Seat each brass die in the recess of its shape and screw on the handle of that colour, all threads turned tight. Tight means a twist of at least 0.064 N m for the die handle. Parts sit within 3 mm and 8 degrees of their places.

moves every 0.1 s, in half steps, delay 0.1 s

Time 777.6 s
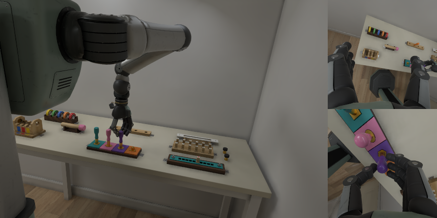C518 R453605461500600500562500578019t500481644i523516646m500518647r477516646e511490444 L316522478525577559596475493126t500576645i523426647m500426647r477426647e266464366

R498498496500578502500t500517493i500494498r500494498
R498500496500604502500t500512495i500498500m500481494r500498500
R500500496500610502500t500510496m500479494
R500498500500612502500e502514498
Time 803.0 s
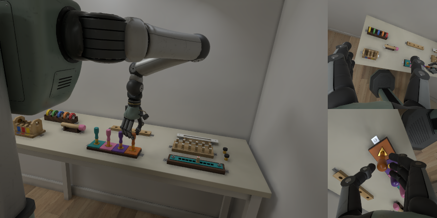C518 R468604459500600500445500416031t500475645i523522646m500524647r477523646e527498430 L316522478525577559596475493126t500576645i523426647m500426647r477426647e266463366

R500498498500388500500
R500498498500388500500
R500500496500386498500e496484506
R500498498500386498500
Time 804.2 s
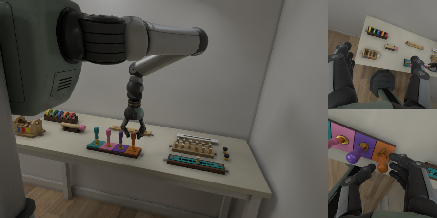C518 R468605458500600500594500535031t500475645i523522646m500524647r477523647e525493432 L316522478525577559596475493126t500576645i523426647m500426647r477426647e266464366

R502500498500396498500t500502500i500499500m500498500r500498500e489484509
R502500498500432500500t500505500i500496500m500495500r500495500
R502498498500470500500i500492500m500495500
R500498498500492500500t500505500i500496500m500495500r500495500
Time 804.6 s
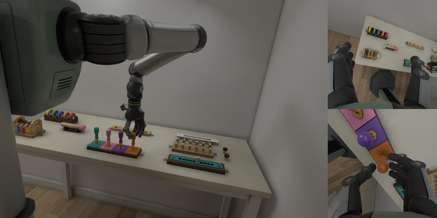C518 R468605458500600500556500583025t500478645i523521646m500521647r477521647e524490433 L316522478525577559596475493126t500576645i523426647m500426647r477426647e266464366

Rt500505500i500496500m500495500r500495500
Rt500505500i500497500m500498500r500495500
Rt500509497i500496499m500494498r500496499
Rt500518492i500492497m500489496r500492497
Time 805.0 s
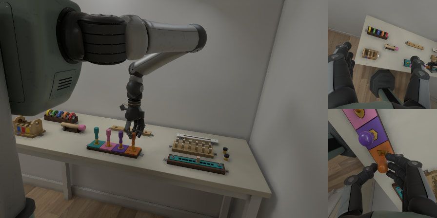C518 R468605458500600500555500584020t500481645i523515646m500519647r477515647e524490433 L316522478525577559596475493126t500576645i523426647m500426647r477426647e266464366

Rt500521489i500491496m500486494r500491496
Rt500516492i500494498m500486495r500495497
R500498498500502500500t500513494i500496499m500481494r500497499
R500498496500536502500t500510496i500499500
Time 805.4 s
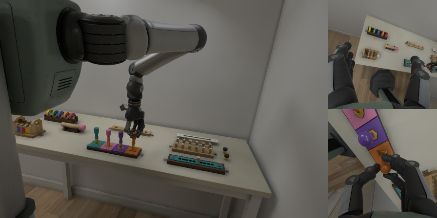C518 R468605458500600500555500584017t500488643i523507643m500522647r477507643e524490433 L316522478525577559596475493126t500576645i523426647m500426647r477426647e266464366

R498498496500580502500r500500501
R498500496500606502500t500509496m500481494
R498500498500612502500t500509496i500501501m500483495e500514500
R500498500500612502500t500509497m500485496r500501501
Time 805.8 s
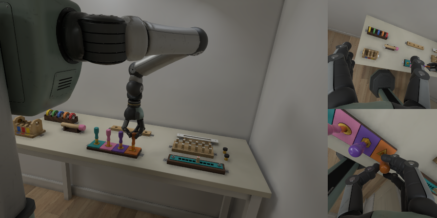C518 R468605458500600500592500538017t500486644i523506643m500521647r477507644e525492432 L316522478525577559596475493126t500576645i523426647m500426647r477426647e266464366

R500498500500614500500t500508497i500502501
R500500498500614502500r500502501
R500500500500612502500t500507497m500487496r500501500e504510496
R502500500500612502500t500506498i500501501m500488497r500501500
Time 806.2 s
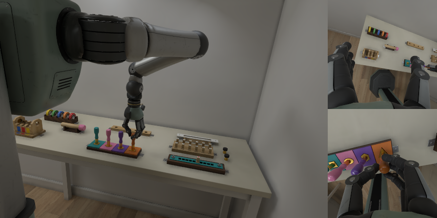C518 R468605458500600500590500457018t500485644i523508644m500521647r477509645e526495432 L316522478525577559596475493126t500576645i523426647m500426647r477426647e266464366

R502500500500612500500i500501501r500501500
R502500500502612500500t500506498m500486496
R502500500502612502500t500506498i500501500m500487496e504510496
R502500498502614502500t500505498m500489497r500501500
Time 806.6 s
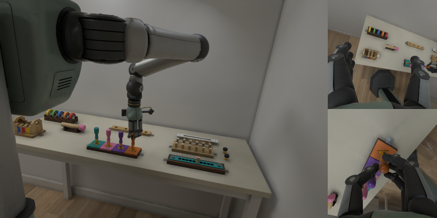C518 R468605459500600500528500404018t500485645i523509645m500520647r477509645e526498431 L316522478525577559596475493126t500576645i523426647m500426647r477426647e266464366

R502500498500610502500
R502500498500612502500m500488497
R504500498500612500500t500506498e502510498
R504500496500612500500t500507497m500488496
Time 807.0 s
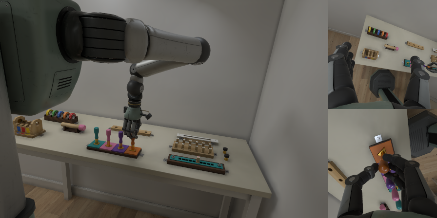C518 R468605459500600500448500415018t500484645i523510645m500520647r477510645e528501429 L316522478525577559596475493126t500576645i523426647m500426647r477426647e266463366

R502500496500610502500e502508496
R502500496500612502500
R502500496500614500500t500508497
R500500496500614500500i500499500m500488496e500508500
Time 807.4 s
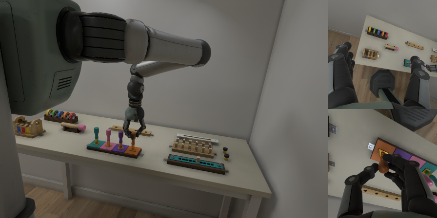C518 R469605459500600500402500481018t500484645i523510645m500519647r477510645e528503428 L316522478525577559596475493126t500576645i523426647m500426647r477426647e266463366

R500500496502612500500t500509497r500499500
R500500496502612500500
R500500496500612502500
R502500496500612502500e498496502
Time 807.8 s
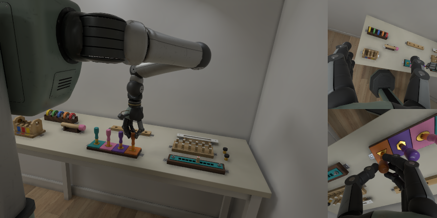C518 R468605458500600500420500560018t500484645i523509645m500519647r477510645e529505428 L316522478525577559596475493126t500576645i523426647m500426647r477426647e266464366

R500500498500612500500e497482508
R500500498500614500500t500507497i500501500r500501500
R498500498500610502500t500506498m500490497
R500500498500576500500t500503499i500501500m500496499
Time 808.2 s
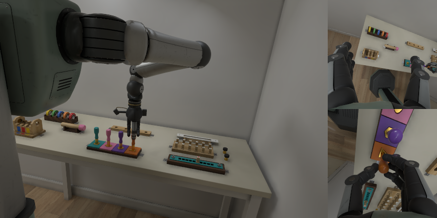C518 R468605458500600499491501600018t500484645i523509645m500519647r477510645e528504428 L316522478525577559596475493126t500576645i523426647m500426647r477426647e266464366

R502500498500532500500t500501500i500499500m500501500r500499500
Rt500499500i500501500r500501500
R500500500502496500500
R500498500500460500500t500498500i500502500m500501500r500502500e498492504
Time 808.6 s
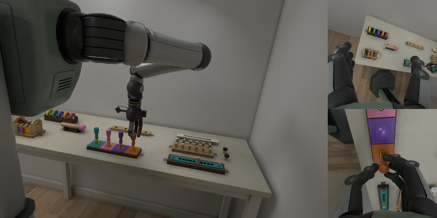C518 R468605458500600500515500599021t500483645i523510645m500521647r477510645e529506428 L316522478525577559596475493126t500576645i523426647m500426647r477426647e266464366

R502496500500416500500t500497500i500503500m500502500r500503500
R502496500500394500500t500493500i500508501m500505500r500508501e498486504
R500498498500390498500i500510501m500504499r500510501
R500496500500388498500i500509501m500502499r500509501
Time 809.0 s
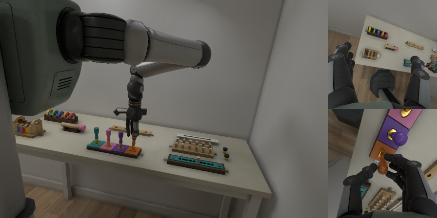C518 R469605458500600500455500589028t500478645i523515645m500524647r477515645e529504428 L316522478525577559596475493126t500576645i523426647m500426647r477426647e266464366

R500498498500388500500i500506501m500499500e494490506
R500500500500388500500m500498500r500503501
R500500500500388500500i500502501
R500500498500388498500e495486508
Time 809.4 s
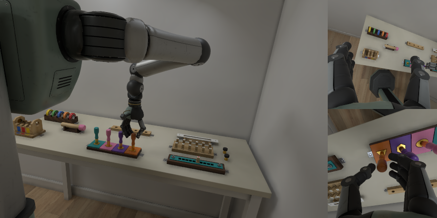C518 R468605459500600500404500527031t500475645i523522646m500524647r477522646e528501429 L316522478525577559596475493126t500576645i523426647m500426647r477426647e266463366

R500498498500388498500
R500498498500388500500
R500498498500390500500e498490504
R502498498500388498500
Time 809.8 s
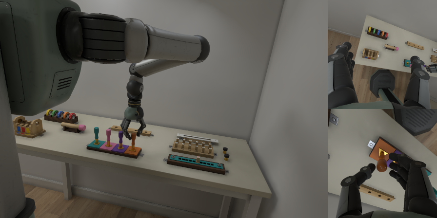C518 R468605459500600500415500447031t500475645i523523647m500524647r477523647e527499430 L316522478525577559596475493126t500576645i523426647m500426647r477426647e266464366

R500498498500386498500e493486508
R500500496500388500500
R500498498500388500500
R500498496500388498500e496482506
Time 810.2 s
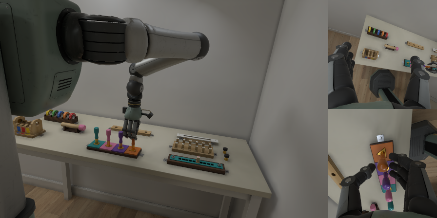C518 R468604459500600500483500401031t500475645i523523647m500524647r477523647e526497431 L316522478525577559596475493126t500576645i523426647m500426647r477426647e266464366

R500500498500388498500
R500500498500388500500
R500500496500390500500
R500498496500388500500e502502498
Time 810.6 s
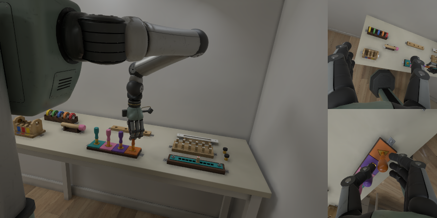C518 R468605458500600500561500421031t500475645i523523647m500524647r477523647e525494432 L316522478525577559596475493126t500576645i523426647m500426647r477426647e266464366

R502500498500388498500
R502502498500388498500
R500500498500388500500
R500500498500386500500e502506498
